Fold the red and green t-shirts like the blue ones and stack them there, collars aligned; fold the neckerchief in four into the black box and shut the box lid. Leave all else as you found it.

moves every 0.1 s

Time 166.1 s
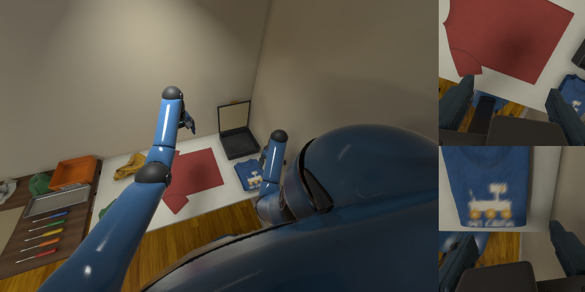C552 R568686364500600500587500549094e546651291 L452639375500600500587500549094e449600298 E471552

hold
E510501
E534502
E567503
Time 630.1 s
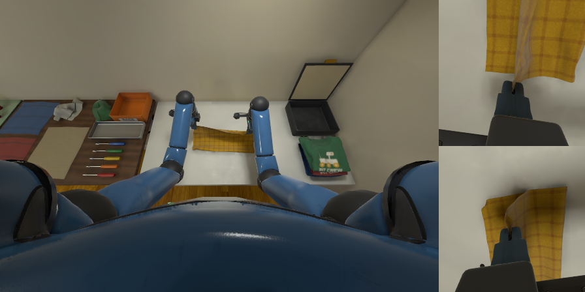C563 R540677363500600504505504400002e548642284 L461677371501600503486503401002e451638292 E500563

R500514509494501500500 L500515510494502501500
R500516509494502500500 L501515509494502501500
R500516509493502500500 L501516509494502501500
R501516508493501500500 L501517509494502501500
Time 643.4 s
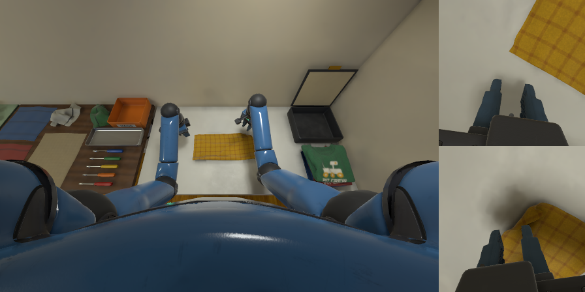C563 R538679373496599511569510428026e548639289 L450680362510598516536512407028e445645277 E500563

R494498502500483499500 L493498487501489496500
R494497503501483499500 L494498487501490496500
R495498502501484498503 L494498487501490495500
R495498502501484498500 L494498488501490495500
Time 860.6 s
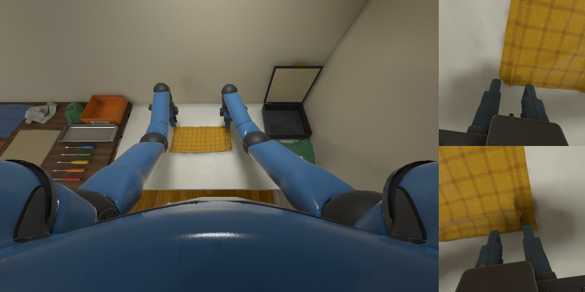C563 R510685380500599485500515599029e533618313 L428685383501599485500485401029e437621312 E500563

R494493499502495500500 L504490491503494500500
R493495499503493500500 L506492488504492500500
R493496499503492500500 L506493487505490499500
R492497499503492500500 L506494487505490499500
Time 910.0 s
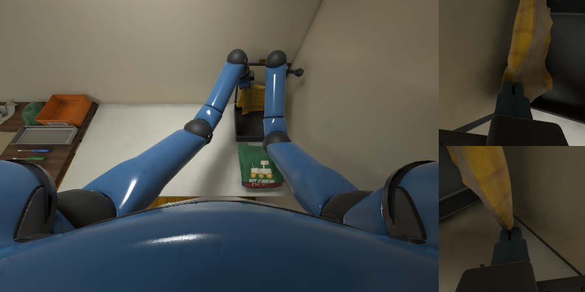C563 R577635407542583537500459591002e552621313 L536636407536585538501540408002e480605316 E500563

hold
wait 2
R500503500 L500502499
R500507500 L500505499
R501511499 L501510499
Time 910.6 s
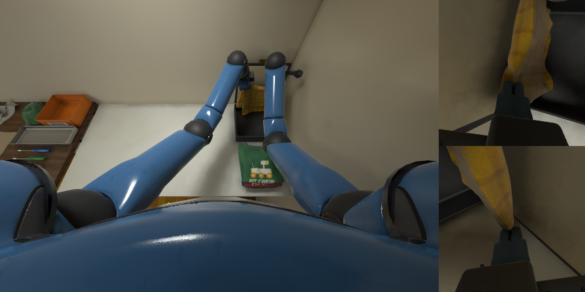C563 R577638408542583537500459591002e552621313 L536637407536585538501540408002e480606316 E500563

R501514499 L501512500
R501514499 L500511499
R500512498 L500509498
R500510495 L500508495
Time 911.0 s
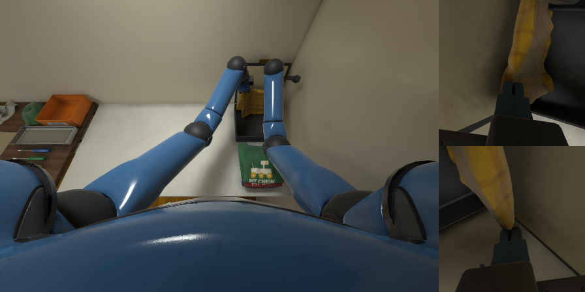C563 R577644407542583537500459591002e552623311 L536642407536585538501540408002e479607315 E500563

R500508492 L500506492
R500506489 L500504489
R500505486 L500503486
R500503485 L500502485
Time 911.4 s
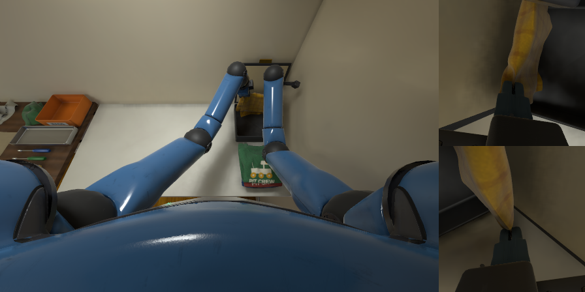C563 R577647402542583537500459591002e552627306 L536644402536585538501540408002e479612311 E500563

R500502485 L500502486
R500502486 L500502486
R500503486 L500502485
R500503486 L500503485
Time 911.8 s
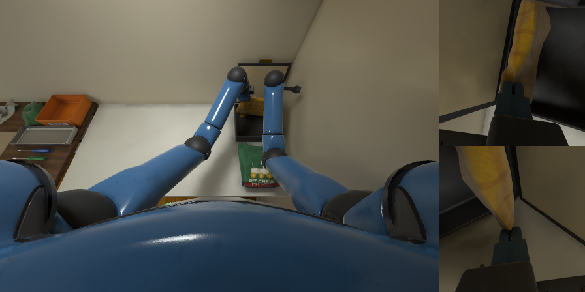C563 R577648395542583537500459591002e552631301 L536645395536585538501540408002e478618307 E500563

R500504485 L500505486
R500505485 L500506486
R500506486 L500507486
R500508486 L500509485
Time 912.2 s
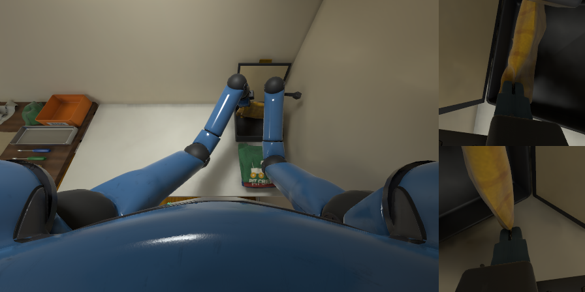C563 R577650389542583537500459591002e552635296 L536648389536585538501540408002e477623302 E500563

R500508487 L501511486
R500508488 L501509489
R500507491 L500507491
L500504495
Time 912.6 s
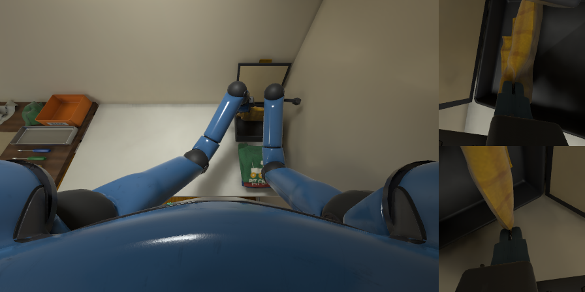C563 R577654385542583537500459591002e552639291 L536652384536585538501540408002e476627298 E500563

R500501499
hold
hold
hold
hold
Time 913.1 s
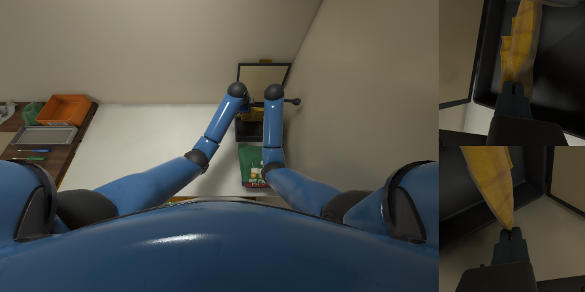C563 R577654385542583537500459591002e552639290 L537652384536585538501540408002e476627297 E500563

R500504494499500500500 L500504494499500500500
R500509489 L500509489498499501500
R500513484498500500500 L500514484498499501500
R500514482498500500500 L500516481498500501500
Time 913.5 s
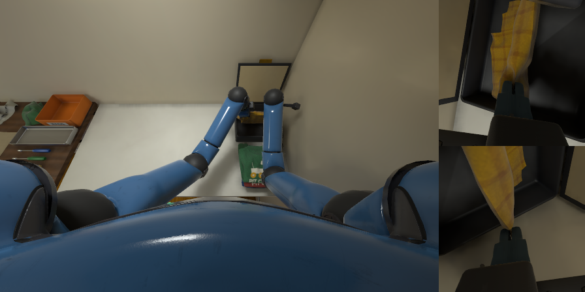C563 R577658379542584535500462592002e552641286 L537657379535587536501537407002e475630295 E500563

R500515482498500500500 L500517482498500501500
R500515483497500500500 L500515484498500500500
R500514484497500500500 L500515484497500500500
R500514486498501500500 L501515485497500500500
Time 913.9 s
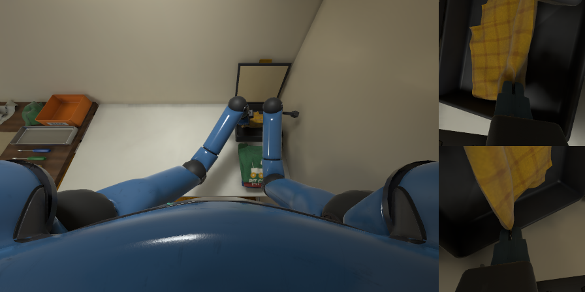C563 R577665372542585532500465594002e552644280 L537664372534588532501534406002e474634289 E500563

R500514486497501500500 L501514485497500500500
R500513486497500500500 L500513485497500501500
R500512486497500500500 L500512487497500501500
R500511488497500500500 L500512488496500501500
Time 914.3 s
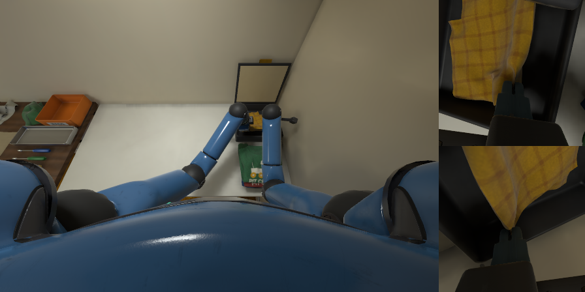C563 R577671366542586528500469595002e552646275 L537670366533590528501530404002e473636286 E500563

R500511489496500500500 L500512488496500501500
R500510490495500500500 L500511490496500501500
R500508491496500500500 L500509492496500500500
R500506494 L500506494
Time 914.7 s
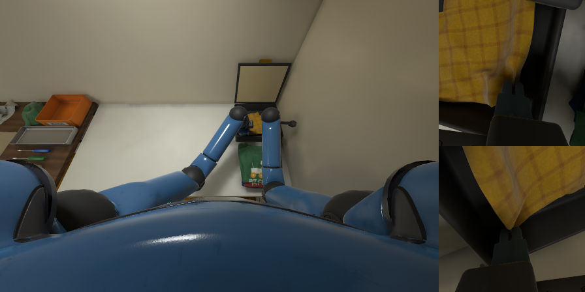C563 R577675362542588523500475597002e552646272 L537675362533592523501524403002e472637285 E500563

R500503497499500500500 L500503496499500500500
L500501498
hold
hold
R499500500500500500510
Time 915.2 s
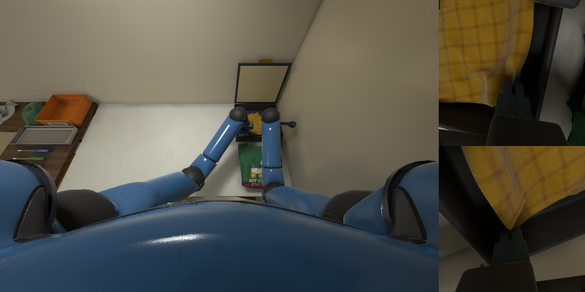C563 R577675362542588522500476597002e552646272 L537675361533592523501524403002e472637284 E500563

R499500501
R500500502
R500499502500500500516
R500499502
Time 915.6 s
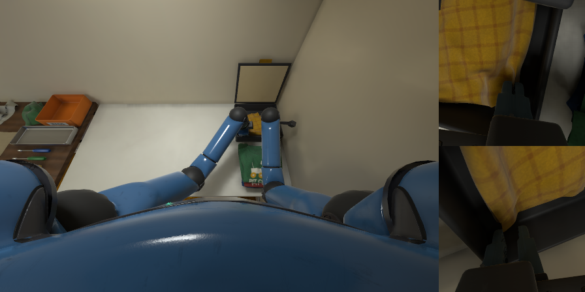C563 R577675362542588522500476597018e552646273 L537675361533592523501524403002e472637284 E500563

R500499502
R500499502
R500498502
R500497501
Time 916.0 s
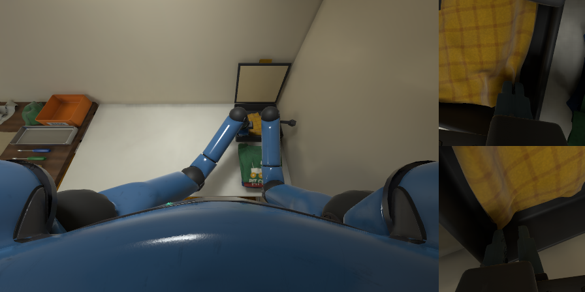C563 R577675363542588522500476597018e552646274 L537675361533592523501524403002e472637284 E500563

R500496501
R500494501
R500491501
R499488502
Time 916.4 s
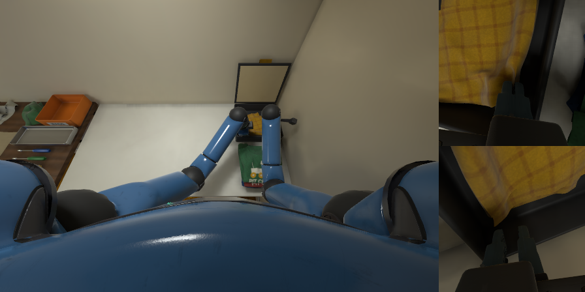C563 R577672364542588522500476597018e552646275 L537675361533592523501524403002e472637284 E500563

R499486502
R499487502
R498489504500501501500
R497491507501503502500
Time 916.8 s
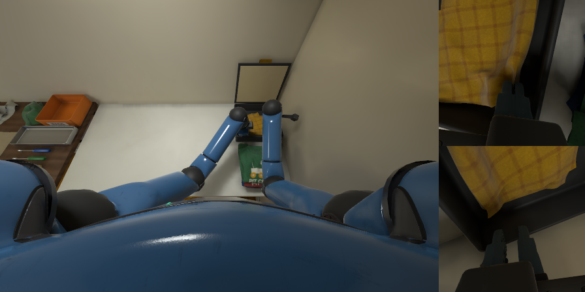C563 R576666366541588522501475597018e552645278 L537675361533592523501524403002e472637284 E500563

R497493511502505503497
R495494517502508506500
R494495521503511509500
R494496520504511509500
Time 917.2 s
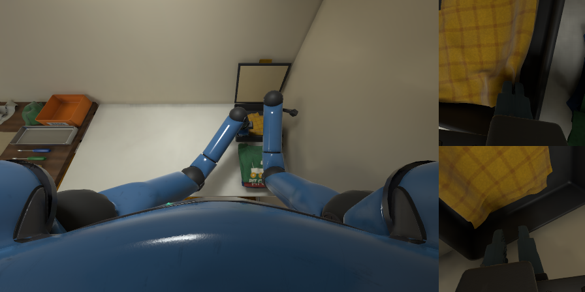C563 R574664373535591520517473595015e553641286 L537675361533592523501524403002e472637284 E500563

R495497516504510507500
R495497514503509506497
R495498513503508506496
R496499512503508506500
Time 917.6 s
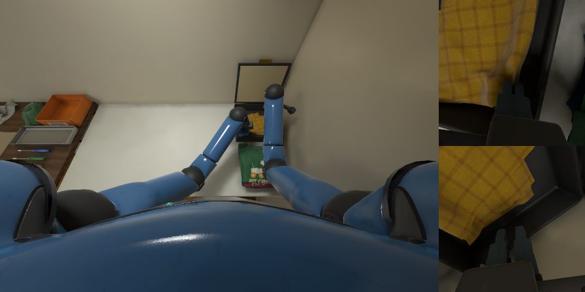C563 R572663380529594520533471590011e553637293 L537675361533592523501524403002e472637284 E500563

R495499512503508506500
R495499512503508506500
R495499511503508506500
R495499510503509506500
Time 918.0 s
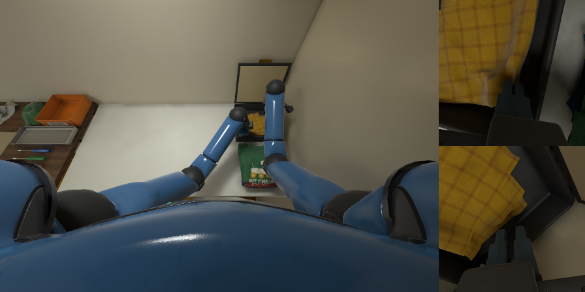C563 R570663384524595520545471584011e554635297 L537675361533592523501524403002e472637284 E500563

R494500509503509506497
R494501509503508506500
R494501509503508506500
R494501509503509507500
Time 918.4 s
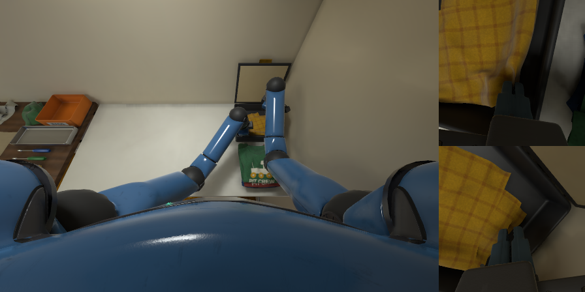C563 R567664389517596522560472575007e554633300 L537675361533592523501524403002e472637284 E500563

R494502508504509507500
R493502508504509507500
R493502508503509507500
R493502508503509507500
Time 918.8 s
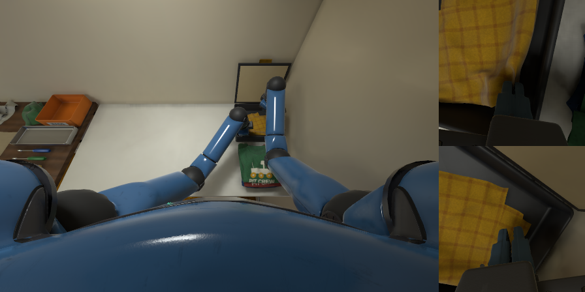C563 R564665393510596525573476564007e555632301 L537675361533592523501524403002e472637284 E500563

R493503508503509507503
R494503508503509506503
R493503508504509506493
R491505508504511508500
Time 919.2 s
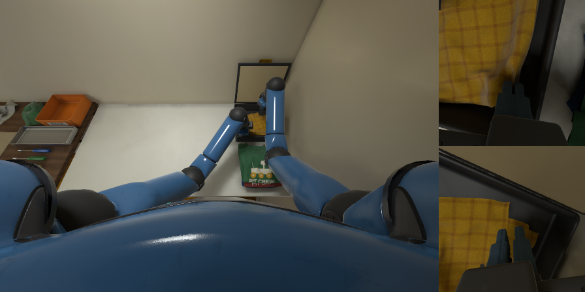C563 R561667396504596529584481552004e555631302 L537675361533592523501524403002e472637284 E500563

R489508509504513510500
R490509510504512509500
R490511509504511508500
R490513508504510507500
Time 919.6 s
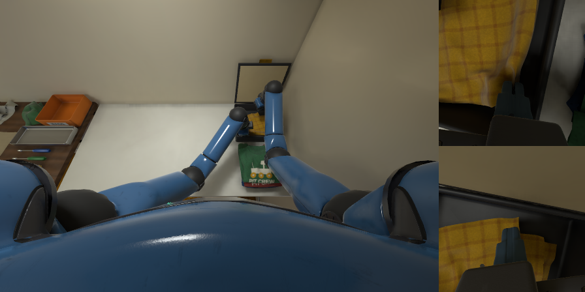C563 R556671400497594534593490534000e555631302 L537675361533592523501524403002e472637284 E500563

R490515506504509507500
R491514506503509506500
R492513505503507505500
R494510504502505504500
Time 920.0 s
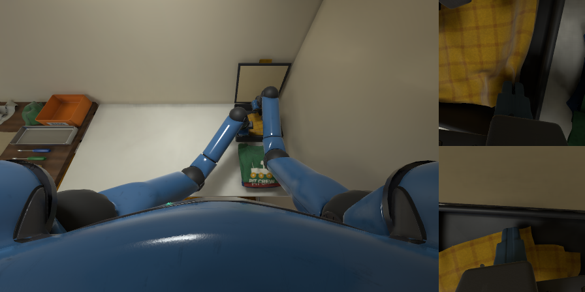C563 R553678403494592539597497523000e554632301 L537675361533592523501524403002e472637284 E500563

R497507502501503503500
R498503501
hold
R500499500
hold
